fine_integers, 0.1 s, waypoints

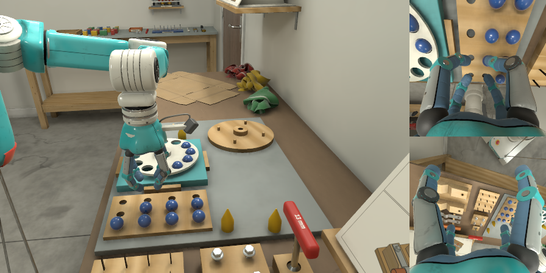R 405 -111 321, 0 0 -100, 0 100 0, 126, tips 0 -73 123, 72 0 123, 0 72 123, -72 0 123. L 423 231 81, 0 0 -100, 98 -22 0, 33, tips 0 23 123, 23 0 123, 0 -23 123, -23 0 123. Base. Camera 732 -188 425, -37 82 -45, 92 40 -2
40478,-11077,32073,1,-31401,1,12610,0,-7255,12322,7236,0,12329,0,7236,12328,-7236,0,12328,42284,23144,8077,-24504,-19619,-25,3280,0,2313,12330,2310,0,12320,0,-2307,12346,-2313,0,12300,0,0,0

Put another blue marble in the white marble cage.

40539,-11036,32085,3,-31408,-2,12610,0,-7253,12323,7235,0,12329,0,7235,12329,-7235,0,12329,42614,20887,3477,-24923,-19164,2,3327,0,2277,12314,2289,0,12259,0,-2341,12357,-2388,0,12313,-64,-5,11
